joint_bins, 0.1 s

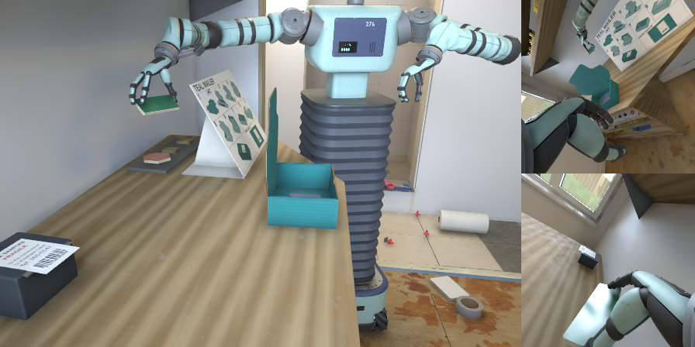R joints 26 82 -18 71 77 -61 60, 508 -658 240, 20 2 -98, 72 -68 13, 81, tips 13 -18 99, 17 87 105, 3 100 102. L joints 59 53 -53 124 85 -72 27, 408 55 221, 17 0 -98, -33 94 -6, 36, tips 13 -15 105, 18 -64 105, 4 -64 105. Torso joints 345. Base. Camera 1513 -504 416, -93 10 -35, 10 99 0

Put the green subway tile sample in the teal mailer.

139 124 123 135 120 116 139 255 128 128 128 128 128 128 128 129 128 128 128 128 128 128 128 128 114 128 128 128 128 128 128 128 128 128 128 128 128 128
